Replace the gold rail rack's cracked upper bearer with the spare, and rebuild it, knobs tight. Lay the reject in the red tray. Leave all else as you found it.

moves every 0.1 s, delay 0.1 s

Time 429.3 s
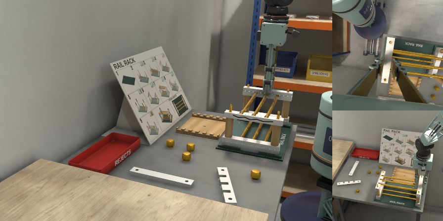C518 R602585596500600500462500408027e672407619

R495470493
R489470480
R480475465
R474483454
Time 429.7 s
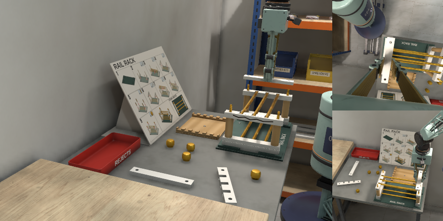C518 R600574592499600500462500408027e678406620

R472489451
R472494449
R471497449
R471501448
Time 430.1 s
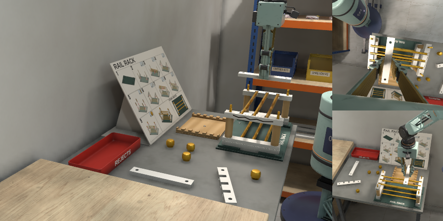C518 R589568569501600502462502408027e667409609

R471505448
R471508448
R471511450
R472515450
